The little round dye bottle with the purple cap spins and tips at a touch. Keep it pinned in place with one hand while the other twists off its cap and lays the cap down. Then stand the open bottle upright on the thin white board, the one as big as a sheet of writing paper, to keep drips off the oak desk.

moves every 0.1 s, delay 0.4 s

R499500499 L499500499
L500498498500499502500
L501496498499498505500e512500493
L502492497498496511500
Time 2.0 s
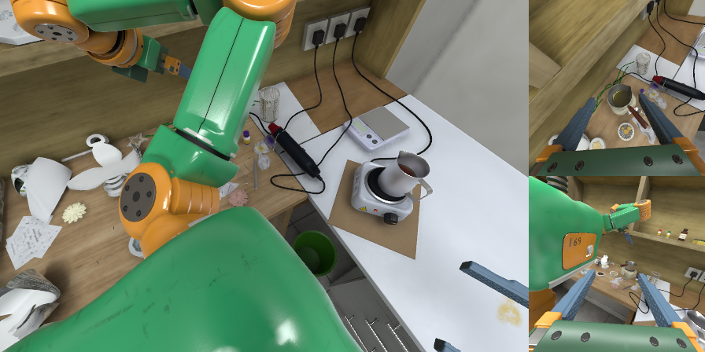C558 R552564252421506561560489579080e570581180 L457563354513573567593514466080e499521316

L502488495498494518500
L502484494498491526500
L501482494499488533500
L500481494501486539500
L498479495503486541500e523581477
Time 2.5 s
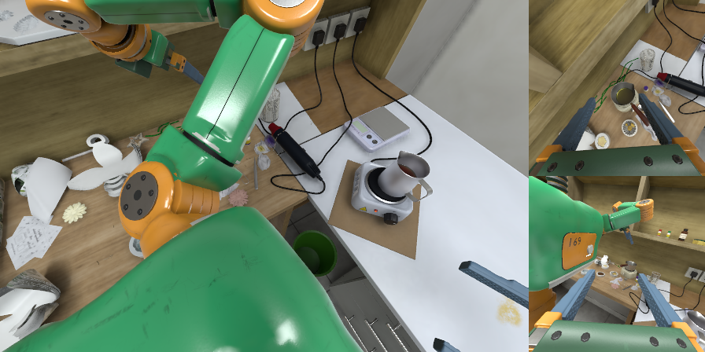C558 R552564252421506561560489579080e570581180 L458561354502575566592524470080e505522314

L497479497504488542500e500588486
L497479499505489543500e482587489
L498480500506491543500e472576485
L501480500506493544500e464566481
L504482499506495543500
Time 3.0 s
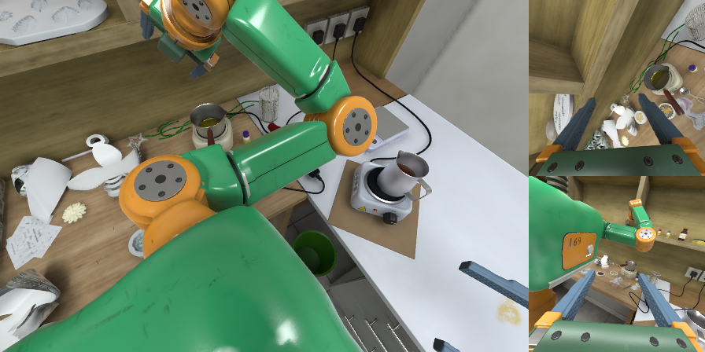C558 R552564252421506561560489579080e569581180 L459551351443555561564576490080e524550302

L507484498506496544500
L509487496506498545500
L510490494505499544500
L511492493504500544500
L512493492503500544500
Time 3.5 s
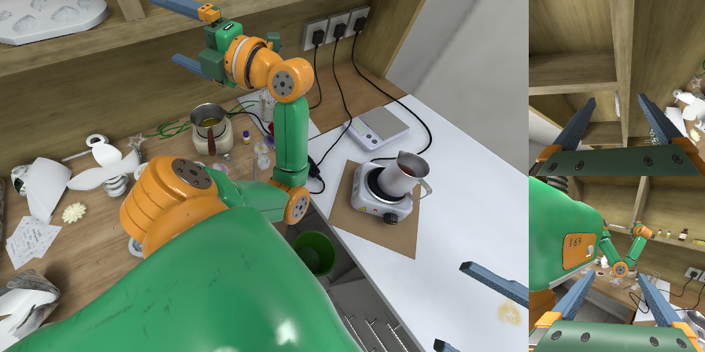C558 R552564252421506561560489579080e569581180 L461542351416490553492600505080e510588293

L515494491503501544500
L518495491502502543500
R499501501 L522497492501502543500
R498503502500501500500 L524501493501502544500
R495507506499502500500 L526507495500501544500
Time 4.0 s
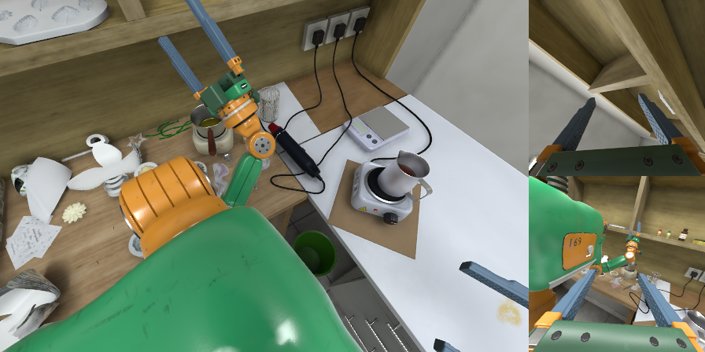C558 R552564252421506561560489579080e570581180 L467538347451428549423562513080e475603281

R491512509499503499495 L525512497500500543500
R488517514498504499500 L525518499500499544500
R486521518497505499492 L523523501501499544500e473466493
R485524520497506499500 L521529503501498543500e483474492
R485526521497507499497 L518535506501498543495e487478494
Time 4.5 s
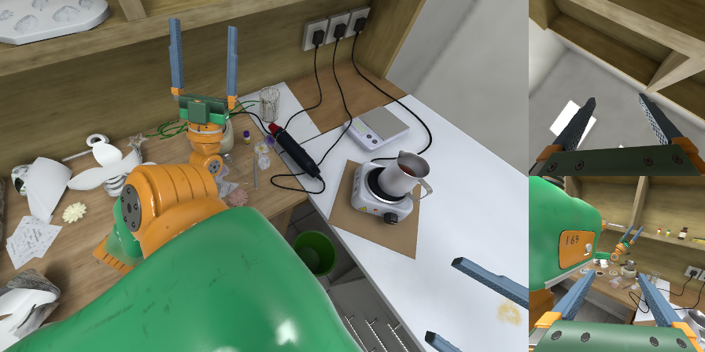C558 R551566254422506562561489579080e569582180 L479539344518415549402488517080e443591273

R485527522497507499500 L515540507501498543500e489479499
R484526522497507499497 L513543508501500543495e491482503
R484526522497507498500 L511547509500501542500e494488507
R484526522496506498497 L509550509499501542494e496492510
R485527522496506499500 L507551509498502542500e497494515
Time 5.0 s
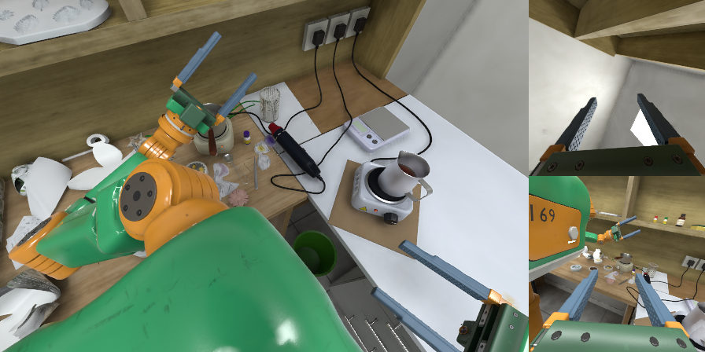C558 R544578264428510568568492573069e564587181 L490553346573452549439422515075e429574270

R485527522497507499497 L505551509498503543494e497493521
R485527522497507499500 L502550510498502543500e498491526
R485526522496507499497 L498547511499501543494e500489531
R485526522496507499500 L495542513499500543500e503489537
R485527522497507499497 L493537516500499543497e509492544
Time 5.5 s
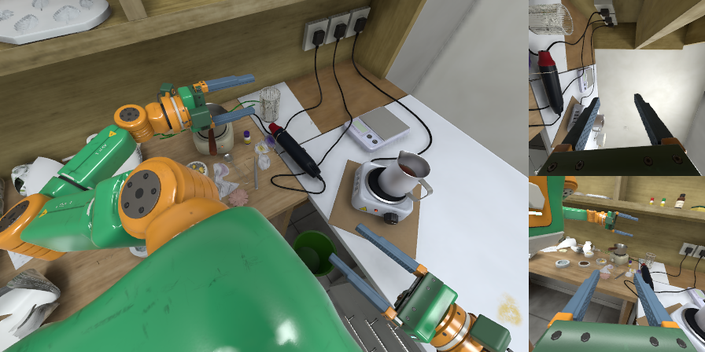C558 R535592276436516575575495566060e558593184 L495578350588516545510402517058e426568274

R485527521497506499500 L491532517501497540500e515495545
R485527521496506499497 L491528518502497537500e520495545
R485527522496507499500 L491525516503497533500e524493542
R485527522496507499497 L491523514503497529500e524489537
R484527521496506498500 L491521511503497525500e522486531
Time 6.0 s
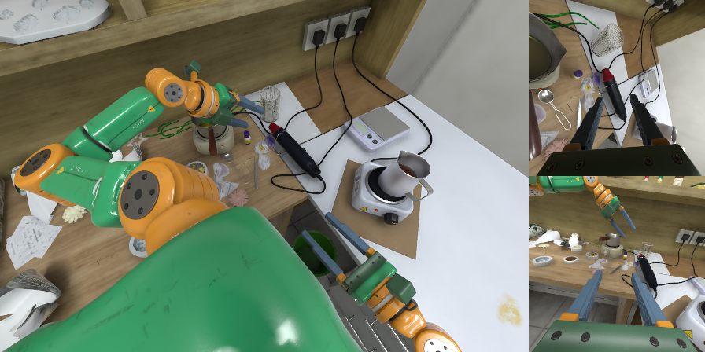C558 R527606288445521581582497557054e550599189 L493600357553573542575436517049e428564291

R484526520496506498500 L492520509502498521500e522483527
R486523518497506499500 L492518508502498517500e521483522
R489519514497505499500 L493516507502498512500
R492515509 L495514505501499508500
R495510506499502500497 L497513504500500505500
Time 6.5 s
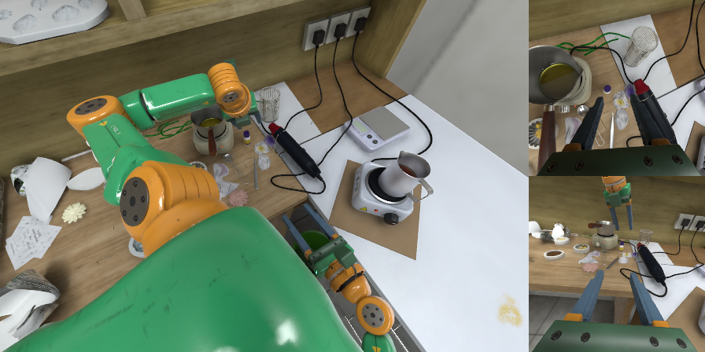C558 R518620300455527585588499547048e540602197 L489613365506588547597483520049e439559311

R497505502499501500500 L498510502500500502500
R499502500 L499504500
hold
hold
hold
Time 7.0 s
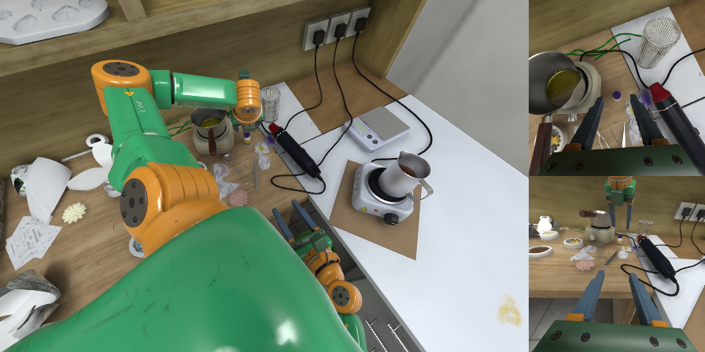C558 R514628306460530587591500542045e534603204 L486621369489587549598500522049e448551320

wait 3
R500500498 L500499498
L500499497
hold
R499499498
hold
L500500499500500500493
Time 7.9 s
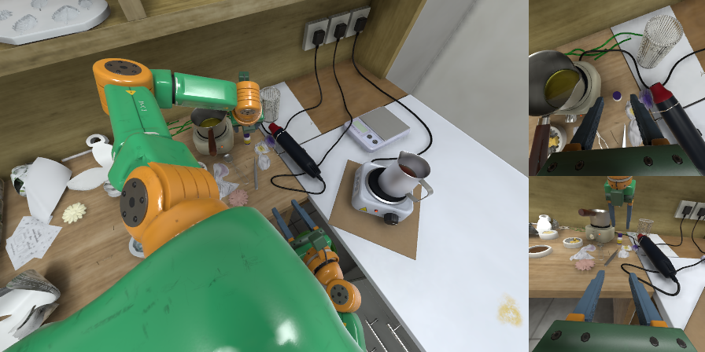C558 R514628306460531586591500542045e533603204 L485621369489587549598500522049e449550321

L500503498
L500509498500500500486
L499516500
L498523505e523485510
L498522507e524484511
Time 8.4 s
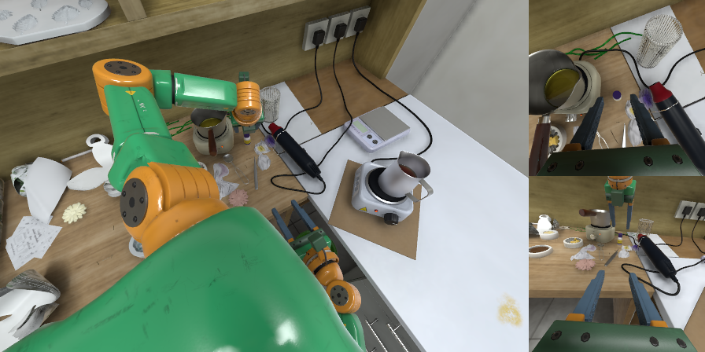C558 R514628306460531586591500542045e533603204 L485621369489587549598500522049e449550321

L498515507
L500508503
hold
R500500498
L500499498500500500493
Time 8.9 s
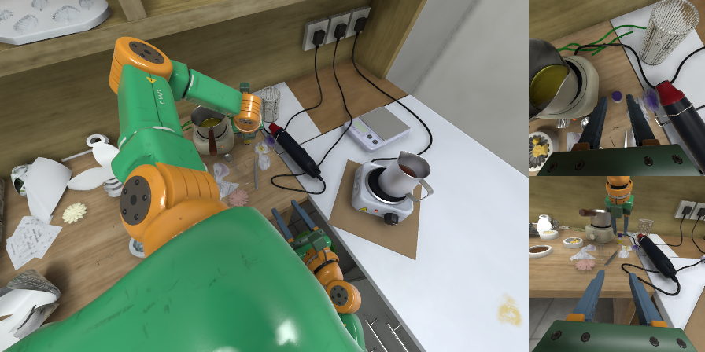C558 R514628306461531586591500542045e533603204 L485630371489586549598500522035e457545325

hold
hold
L499500499500500500485
hold
hold
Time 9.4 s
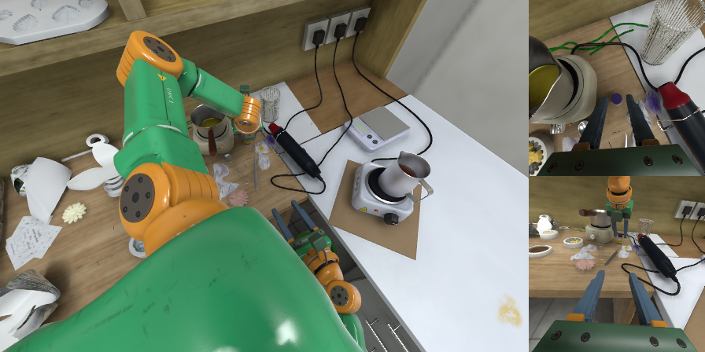C558 R514628306460531586591500542045e533603204 L484632372489586549598500522028e459544326

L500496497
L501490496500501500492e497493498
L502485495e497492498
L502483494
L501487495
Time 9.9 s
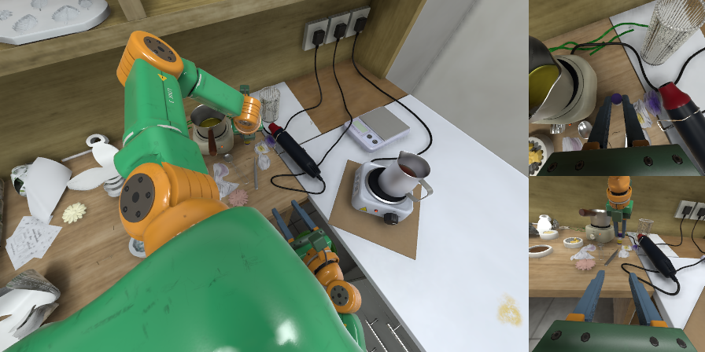C558 R514628306460531586591500542045e533603204 L484632372489587549598500522019e459545326

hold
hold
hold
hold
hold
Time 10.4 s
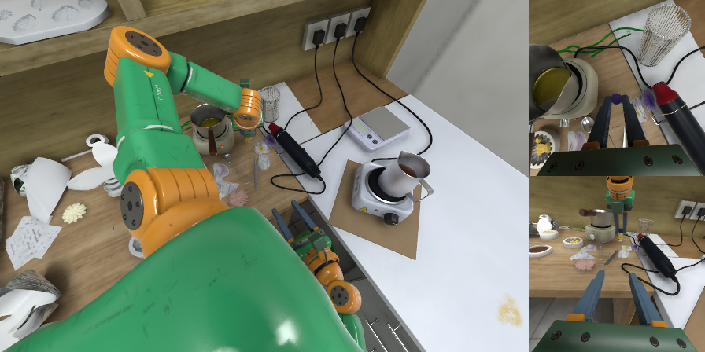C558 R514628306460531586591500542045e533603204 L485626370490587549598500521020e456542324

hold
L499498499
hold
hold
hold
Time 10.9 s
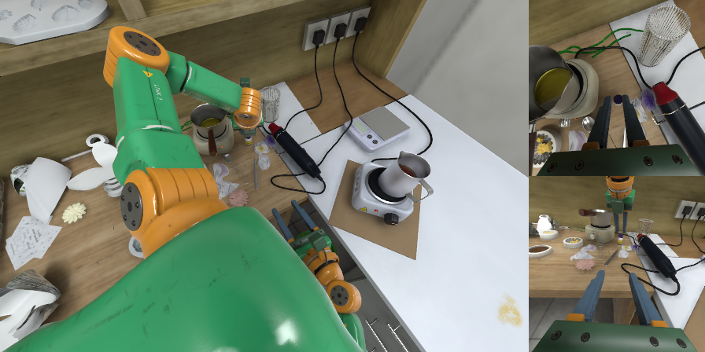C558 R514628306460531586591500542045e533603204 L485626370490587549598500521020e456542324

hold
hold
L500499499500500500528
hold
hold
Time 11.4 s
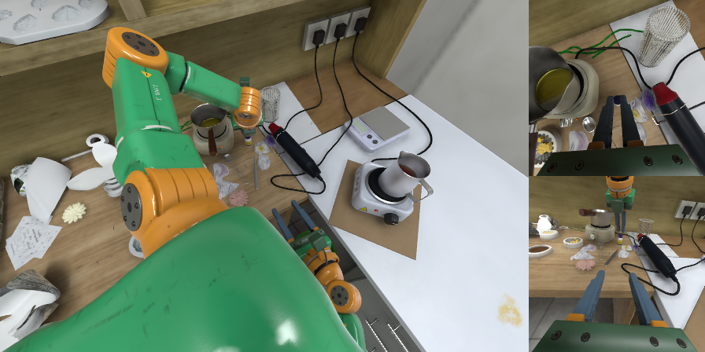C558 R514628306460531586591500542045e533603204 L485626370490587549598500521011e455542324

hold
L499501498
L500507498
L500513498500499500497
L501515499
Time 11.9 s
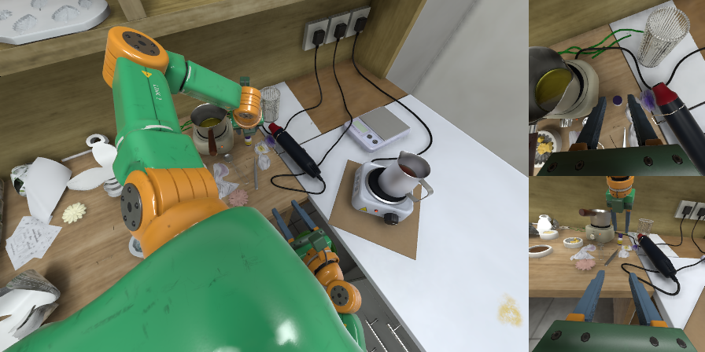C558 R514628306460531586591500542045e533603204 L485626371490587549598500521039e455542324

L501513500
hold
hold
hold
L500500498500500500492
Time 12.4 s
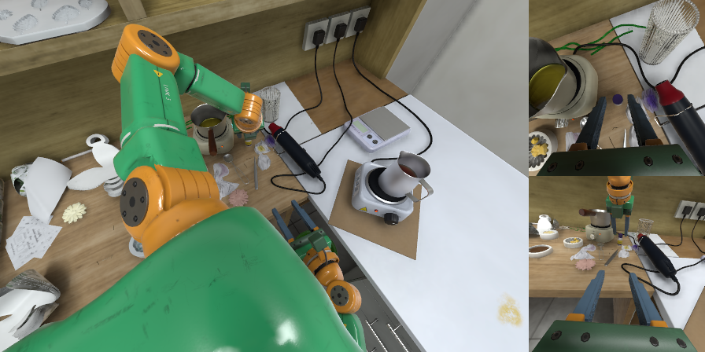C558 R514628306460531586591500542045e533603204 L485630371489587549598500522039e459542325

hold
hold
L499499499
L499499499500500500483
hold
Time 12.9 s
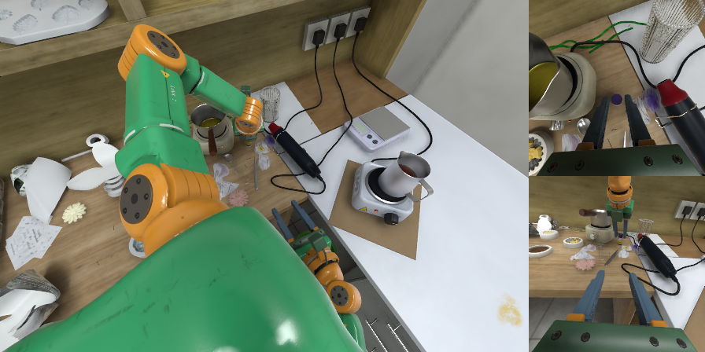C558 R514628306460531586591500542045e533603204 L485632371489587549598500522028e461543326

hold
hold
L500497498
L501492496
L501487495501500500500
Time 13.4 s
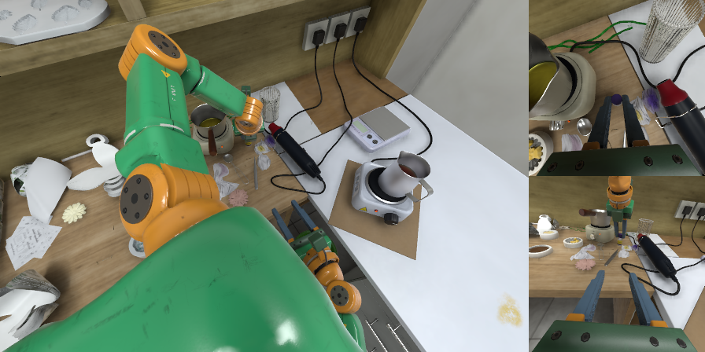C558 R514628306460531586591500542045e533603204 L485632371489587548598500522019e461543326

L501484495
L501486495
L501491496
hold
hold
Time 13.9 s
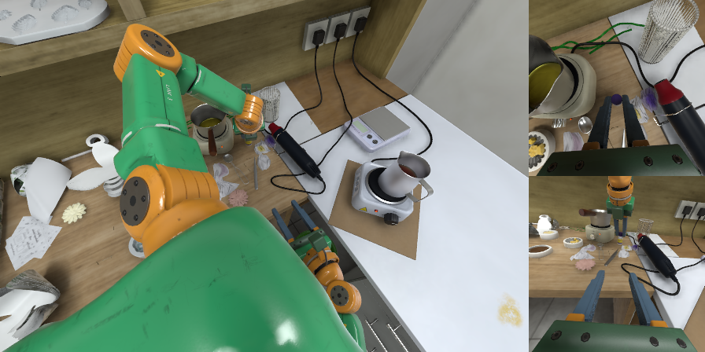C558 R514628306460531586591500542045e533603204 L486629370489587549598500522019e459542325

hold
hold
R499500499 L501499495500504500500
R499501499 L504498490500508500500
R499503500 L508497481501515500500e489499494
